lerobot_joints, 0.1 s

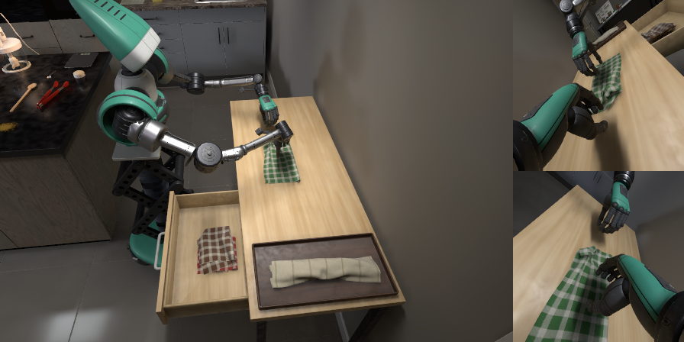R joints 66 23 -59 58 89 -70 -56, 588 -72 927, 0 1 -100, 19 98 1, 55, tips 15 12 125, 21 81 125, 4 82 125, -13 82 121, -28 84 109. L joints 45 29 -29 71 85 -74 -63, 567 142 925, 6 -24 -97, -27 93 -24, 22, tips 15 -28 124, 21 -66 125, 4 -66 126, -12 -66 122, -27 -68 109. Torso joints 317. Base. Camera 354 -1139 1863, 9 71 -70, 99 -12 0
{"right_j1.pos": 66.0, "right_j2.pos": 22.9, "right_j3.pos": -59.0, "right_j4.pos": 58.1, "right_j5.pos": 89.5, "right_j6.pos": -69.5, "right_j7.pos": -56.3, "right_grip.pos": 57, "right_thumb_x.pos": 14.8, "right_thumb_y.pos": 11.6, "right_thumb_z.pos": 124.5, "right_index_x.pos": 21.1, "right_index_y.pos": 81.3, "right_index_z.pos": 125.1, "right_middle_x.pos": 3.8, "right_middle_y.pos": 81.9, "right_middle_z.pos": 125.1, "right_ring_x.pos": -13.0, "right_ring_y.pos": 82.0, "right_ring_z.pos": 121.2, "right_little_x.pos": -27.5, "right_little_y.pos": 84.0, "right_little_z.pos": 108.9, "left_j1.pos": 44.6, "left_j2.pos": 29.1, "left_j3.pos": -29.1, "left_j4.pos": 70.6, "left_j5.pos": 85.2, "left_j6.pos": -73.8, "left_j7.pos": -62.9, "left_grip.pos": 23, "left_thumb_x.pos": 15.2, "left_thumb_y.pos": -28.3, "left_thumb_z.pos": 124.4, "left_index_x.pos": 20.8, "left_index_y.pos": -65.6, "left_index_z.pos": 125.4, "left_middle_x.pos": 4.2, "left_middle_y.pos": -65.7, "left_middle_z.pos": 125.6, "left_ring_x.pos": -12.4, "left_ring_y.pos": -66.2, "left_ring_z.pos": 121.7, "left_little_x.pos": -27.4, "left_little_y.pos": -68.0, "left_little_z.pos": 109.2, "t1.pos": 316.8, "forward.pos": 0.0, "left.pos": 0.0, "turn_left.pos": 0.0}

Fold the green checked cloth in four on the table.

{"right_j1.pos": 66.8, "right_j2.pos": 19.1, "right_j3.pos": -59.4, "right_j4.pos": 52.3, "right_j5.pos": 89.6, "right_j6.pos": -70.5, "right_j7.pos": -61.6, "right_grip.pos": 57, "right_thumb_x.pos": 14.8, "right_thumb_y.pos": 11.9, "right_thumb_z.pos": 124.5, "right_index_x.pos": 21.1, "right_index_y.pos": 81.5, "right_index_z.pos": 125.1, "right_middle_x.pos": 3.8, "right_middle_y.pos": 82.3, "right_middle_z.pos": 125.0, "right_ring_x.pos": -12.9, "right_ring_y.pos": 82.1, "right_ring_z.pos": 121.2, "right_little_x.pos": -27.5, "right_little_y.pos": 84.2, "right_little_z.pos": 108.9, "left_j1.pos": 44.5, "left_j2.pos": 29.2, "left_j3.pos": -29.1, "left_j4.pos": 70.9, "left_j5.pos": 85.3, "left_j6.pos": -73.8, "left_j7.pos": -62.7, "left_grip.pos": 23, "left_thumb_x.pos": 15.3, "left_thumb_y.pos": -28.3, "left_thumb_z.pos": 124.4, "left_index_x.pos": 21.4, "left_index_y.pos": -65.9, "left_index_z.pos": 125.4, "left_middle_x.pos": 4.3, "left_middle_y.pos": -65.6, "left_middle_z.pos": 125.6, "left_ring_x.pos": -12.4, "left_ring_y.pos": -65.4, "left_ring_z.pos": 121.6, "left_little_x.pos": -27.0, "left_little_y.pos": -67.8, "left_little_z.pos": 109.2, "t1.pos": 316.8, "forward.pos": -0.2, "left.pos": 0.0, "turn_left.pos": 0.0}
